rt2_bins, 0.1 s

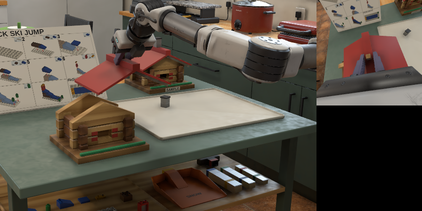R 779 300 236, 68 -21 -70, -29 -96 1, 24. Base. Camera -302 1371 545, 63 -72 -28, -75 -66 2

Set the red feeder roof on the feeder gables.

0 129 146 125 128 128 128 254 128 128 128
